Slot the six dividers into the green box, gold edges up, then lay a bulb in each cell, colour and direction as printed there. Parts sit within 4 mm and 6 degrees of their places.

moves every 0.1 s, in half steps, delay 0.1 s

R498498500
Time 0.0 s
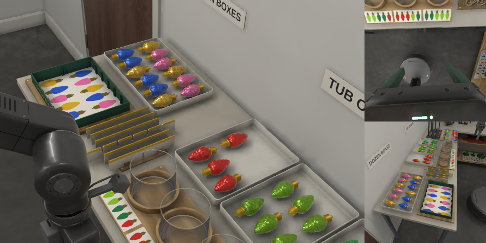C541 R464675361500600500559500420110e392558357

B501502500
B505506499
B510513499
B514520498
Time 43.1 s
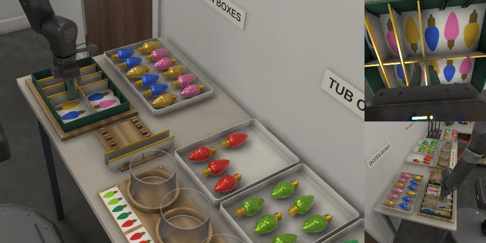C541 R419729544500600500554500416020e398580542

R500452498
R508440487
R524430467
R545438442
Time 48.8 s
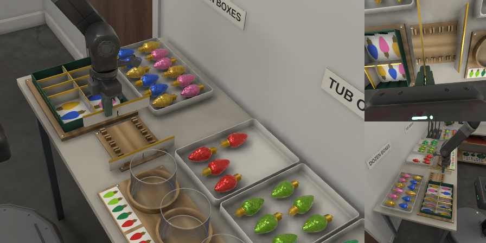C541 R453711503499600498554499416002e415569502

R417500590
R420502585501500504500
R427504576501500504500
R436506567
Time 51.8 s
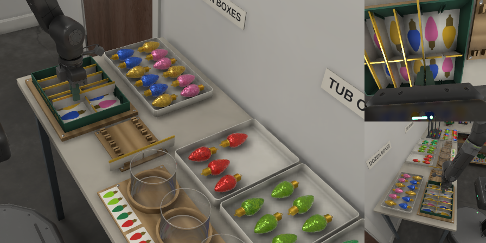C541 R426725534499600500554500416002e404577533

R500516498
R500508498
hold
hold
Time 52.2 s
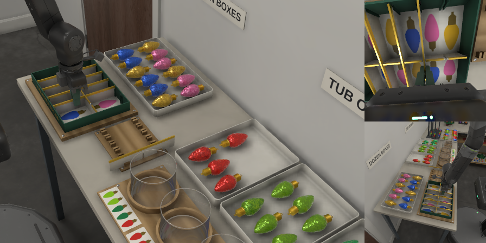C541 R426729534500600500554500416002e406580536

R498500498500500500518
hold
R500500498
hold
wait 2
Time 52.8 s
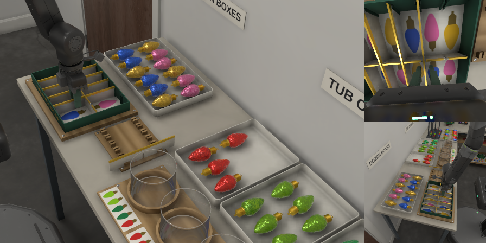C541 R426730534500600500554500416020e406580536

R498492498
R498482498
R498466498
R500450500
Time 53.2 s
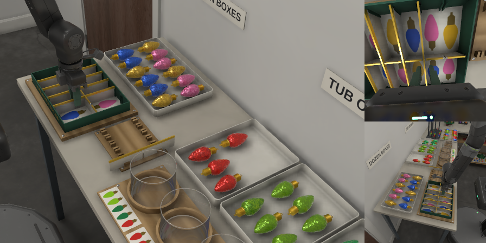C541 R426727533500600500554500416020e405579535

R509438489
R524432471
R544440448
R563458427
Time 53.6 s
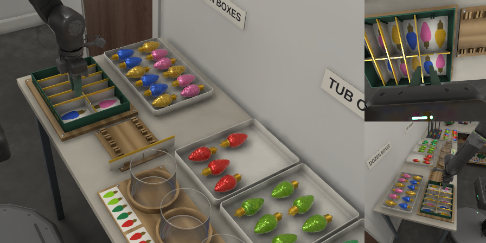C541 R428715531500600500554500416020e399569524

R575476413
R581488407
R582496405
R582500403
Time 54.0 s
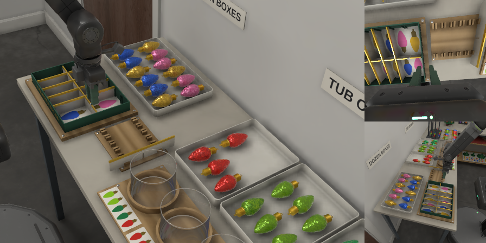C541 R443709513499600500554501416020e406566509

R582502405
R581504407
R575506413
R568510420
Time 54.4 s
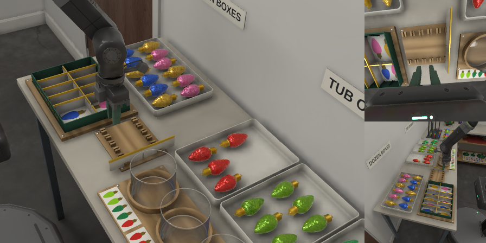C541 R463709490499600501554501416020e417569496

R558518434
R540528450
R522532471
R509528489
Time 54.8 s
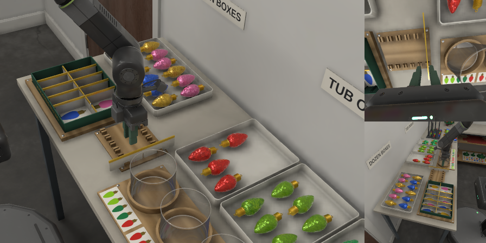C541 R474713478499600500554501416020e427576488

R500520500500500498500
R496512503
hold
R498500500
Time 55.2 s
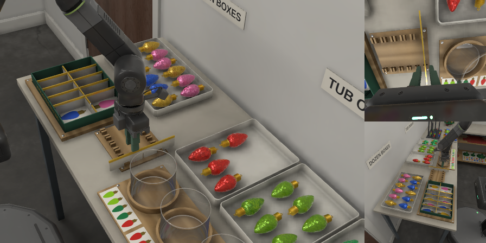C541 R475718477500600500554500416020e430579488

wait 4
R496498503
hold
hold
hold
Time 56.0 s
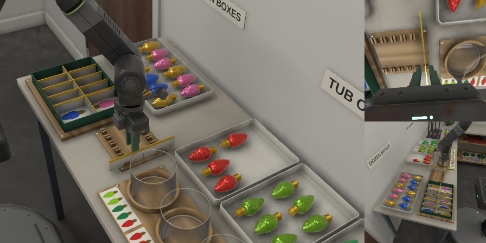C541 R475719477500600500554500416020e431579488

R496512501
R496528501
R498534500
R500534500
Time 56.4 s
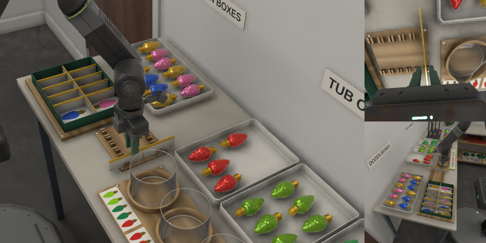C541 R475723477500600500554500416020e433581488

R498530500
R498524500
R498512500
hold
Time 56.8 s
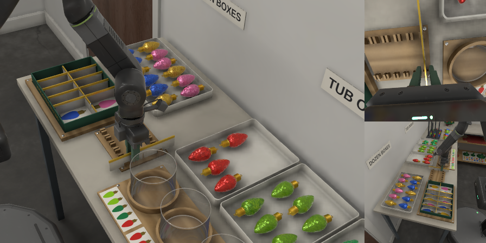C541 R475729477500600500554500416020e437586489

hold
R498498500500500500480
hold
hold
hold
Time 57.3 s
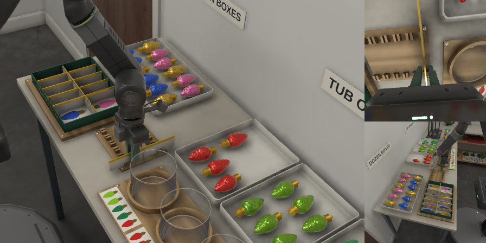C541 R475729477500600500554500416005e437586489

hold
hold
R498482502
R498466502
R496450501
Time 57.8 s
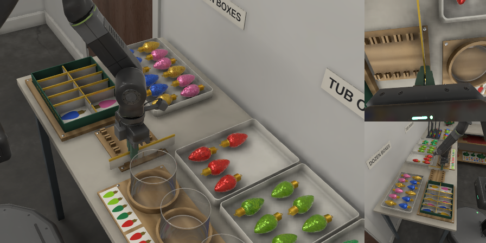C541 R475727477500600500554500416002e437586489

R494440503
R482442516
R466452535
R447464555498500502500
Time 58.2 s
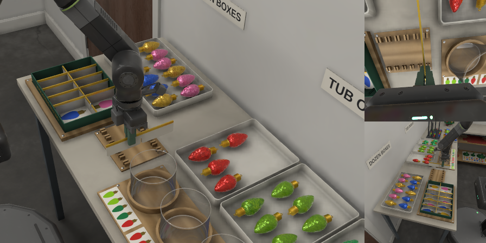C541 R474716479500600500554500416002e428577489

R429476572
R420488581498500502500
R418494585499500504500
R420498585
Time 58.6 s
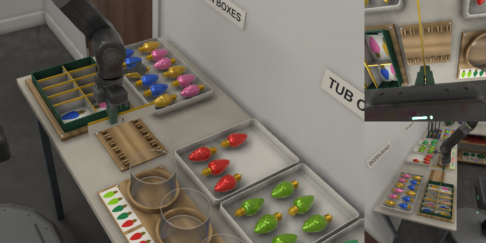C541 R458711495498600498554499416002e418570498

R420500583498500502500
R425502576498500502500
R430504570501500504500
R440506562
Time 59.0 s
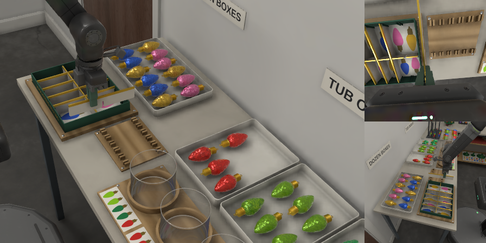C541 R444711511497600497554499416002e408568510

R450510553500500502500
R464516535
R480520519500500502500
R493514509
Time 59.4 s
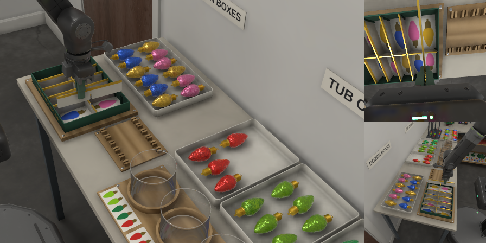C541 R433713522496600496554499416002e403568518

R498504502
hold
R498498498
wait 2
R500500498
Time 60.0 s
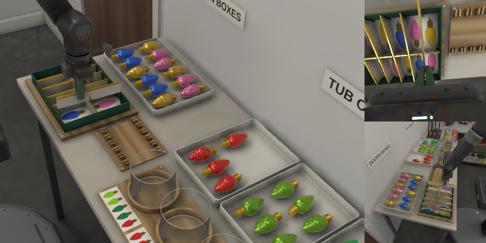C541 R432715524495600497554500416002e404570520

hold
hold
R500498498
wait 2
R498510498
R498518498
R500518500
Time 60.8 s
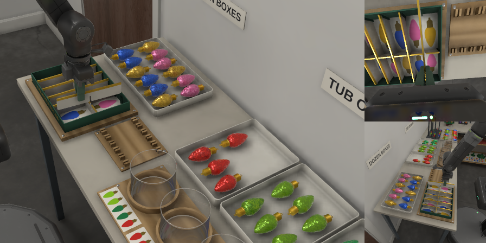C541 R432717523495600497554500416002e405570520

R502514502
R502516500502500498500
R498520498503500496500
R496524499505500493500
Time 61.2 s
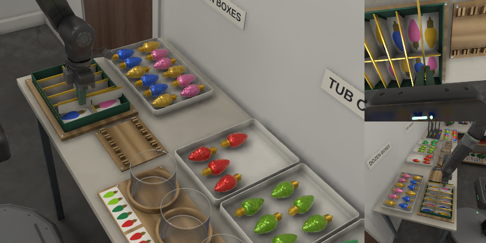C541 R432721524496600497554500416002e408573523

R498528498505500493500
R498528498
R497528496502500498500
R498520498
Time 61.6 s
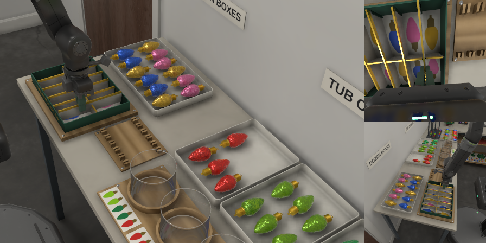C541 R432727523499600500554500416002e411577526

R498512498500500498500
R500504500
hold
hold
